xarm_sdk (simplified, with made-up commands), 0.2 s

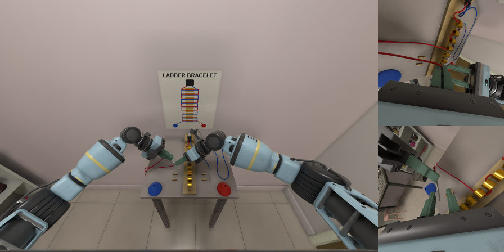R 483 41 114, 1 71 -70, 75 -46 -46, 26. L 504 91 116, 0 -71 -71, 11 -70 70, 3. Base. Head 0 40. Camera 137 0 621, 77 0 -64, 0 -100 0
right.set_servo_cartesian([482.9, 40.8, 114.0, -146.6, -32.7, 38.7])
right.set_gripper_position(204)
left.set_servo_cartesian([503.6, 90.9, 116.2, 135.3, 4.7, 4.6])
left.set_gripper_position(27)
base.move(0.0, 0.0, 0.0)
head.move(0.0, 40.0)

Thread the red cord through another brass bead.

right.set_servo_cartesian([491.1, 10.0, 113.2, -153.3, -38.2, 50.6])
left.set_servo_cartesian([504.8, 94.1, 107.7, 137.0, 14.3, 14.7])
left.set_gripper_position(3)
